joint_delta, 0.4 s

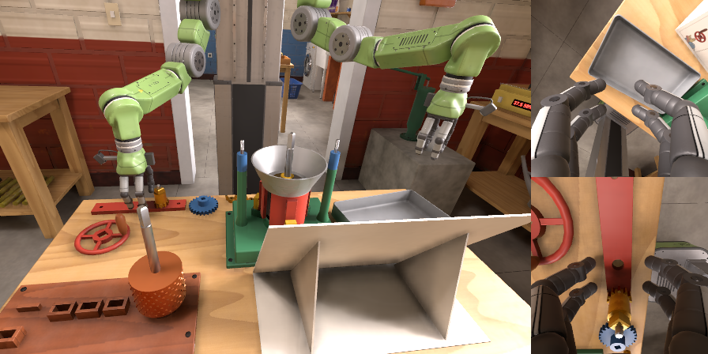R joints 25 -27 54 55 150 99 -56, 382 -335 40, 0 0 -100, -100 -1 0, 59, tips 19 -36 146, 18 39 146, -18 39 146, -18 -39 146. L joints 31 -6 69 39 133 129 -127, 472 432 221, 0 0 -100, 65 -76 0, 34, tips 18 26 147, 18 -24 147, -18 -25 147, -18 25 147. Torso joints 795. Base. Camera 1051 -90 490, -85 14 -50, 13 99 5

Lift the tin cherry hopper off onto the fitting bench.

R501499506501496510495498t500500500i500497500m500498500r500502500 L500500500500500500500501i500500500m500500500r500500500 B500500500
